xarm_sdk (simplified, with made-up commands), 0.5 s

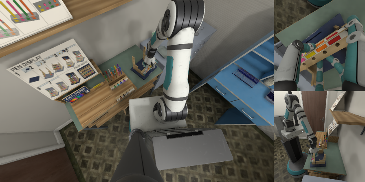R 545 3 936, -1 1 -100, 75 66 0, 39, tips 0 -29 147, 97 -31 141, 15 22 146, -15 22 146, -99 -32 141. Base. Camera -1 180 1706, 36 -4 -93, -11 -99 0
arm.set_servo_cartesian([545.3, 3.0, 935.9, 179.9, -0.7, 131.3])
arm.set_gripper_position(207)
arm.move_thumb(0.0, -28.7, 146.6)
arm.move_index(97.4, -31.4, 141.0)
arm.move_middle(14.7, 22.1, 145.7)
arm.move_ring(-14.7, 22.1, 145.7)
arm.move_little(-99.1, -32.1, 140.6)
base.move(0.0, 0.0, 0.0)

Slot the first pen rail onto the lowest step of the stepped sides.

arm.set_servo_cartesian([547.2, 3.8, 933.2, 179.8, -0.3, 131.3])
arm.set_gripper_position(127)
arm.move_thumb(0.0, -15.5, 141.1)
arm.move_index(90.1, -29.3, 144.4)
arm.move_middle(12.5, 12.4, 141.8)
arm.move_ring(-13.7, 11.1, 141.7)
arm.move_little(-101.1, -32.8, 139.5)
base.move(0.0, 0.1, 0.0)
